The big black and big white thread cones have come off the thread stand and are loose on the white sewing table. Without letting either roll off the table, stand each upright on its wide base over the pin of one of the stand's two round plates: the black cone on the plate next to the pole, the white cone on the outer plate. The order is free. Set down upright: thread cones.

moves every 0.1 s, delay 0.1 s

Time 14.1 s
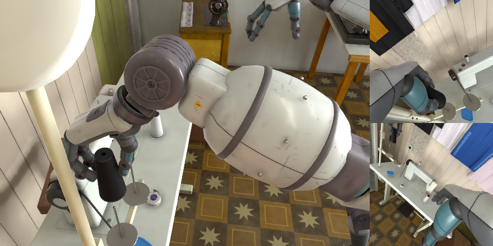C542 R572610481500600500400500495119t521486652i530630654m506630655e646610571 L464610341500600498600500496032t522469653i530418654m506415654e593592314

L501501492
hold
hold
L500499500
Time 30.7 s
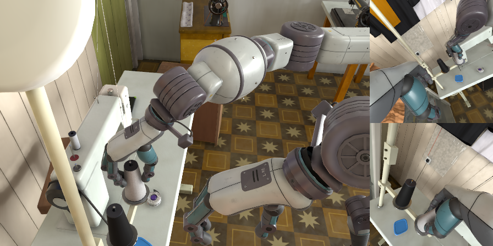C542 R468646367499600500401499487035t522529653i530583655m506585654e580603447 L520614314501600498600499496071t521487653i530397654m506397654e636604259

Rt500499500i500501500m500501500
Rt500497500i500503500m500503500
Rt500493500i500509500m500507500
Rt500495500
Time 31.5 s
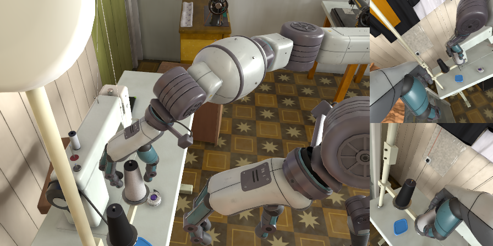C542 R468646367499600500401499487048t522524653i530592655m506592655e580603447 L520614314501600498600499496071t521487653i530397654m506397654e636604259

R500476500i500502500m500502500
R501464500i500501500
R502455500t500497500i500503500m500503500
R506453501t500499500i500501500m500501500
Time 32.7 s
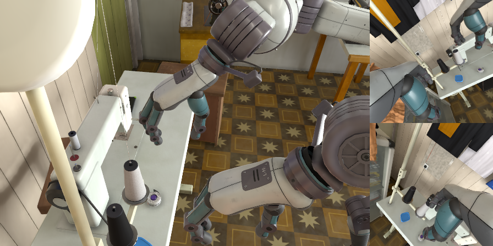C542 R496614372498600500401498487062t521518653i530599655m505599655e581586470 L520614314501600498600499496071t521487653i530397654m506397654e636603259

R508500501e501498504
hold
R500500500
hold
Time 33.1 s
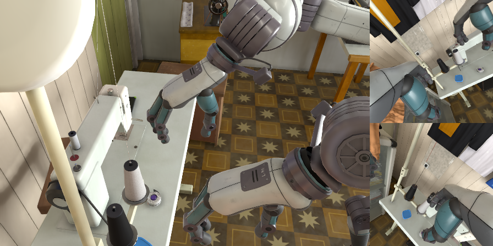C542 R499614372499600500401499487070t521513653i530603655m505603655e582586473 L520614314501600498600499496071t521487653i530397654m506397654e635604259

hold
hold
hold
hold
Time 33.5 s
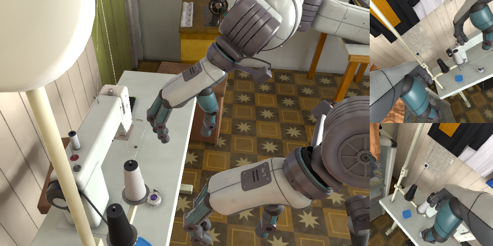C542 R499614372499600500401499487070t521513653i530603655m505603655e582586473 L520614314501600498600499496071t521487653i530397654m506397654e635604259

hold
hold
hold
hold
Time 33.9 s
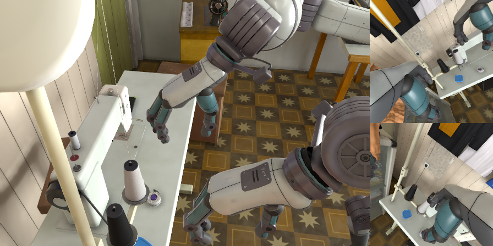C542 R499614372499600500401499487070t521513653i530603655m505603655e582586473 L520614314501600498600499496071t521487653i530397654m506397654e635604259

done
